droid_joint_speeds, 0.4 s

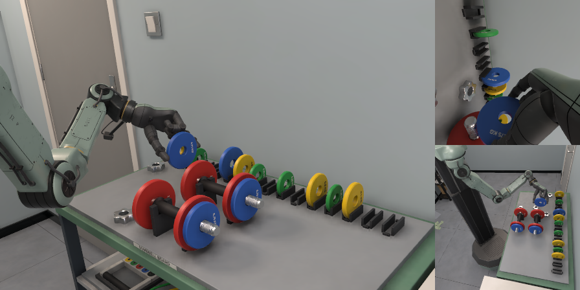R joints -72 23 91 -62 -95 -1, 444 429 159, 48 -65 -59, 81 59 0, 65, tips 22 -2 149, 21 111 150, 8 54 75, -14 52 67. Torso joints 668. Base. Camera 387 -696 554, 13 93 -33, 98 -17 -8

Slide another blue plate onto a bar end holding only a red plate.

[-0.07, -0.14, -0.22, 0.00, 0.12, 0.35, 0.56, 0.000, 0.000, 0.000, 0.000, 0.000, 0.000, 0.000, 0.000, 0.000, 0.000, 0.000, 0.000, 0.000, 0.000, 0.000, 0.000]
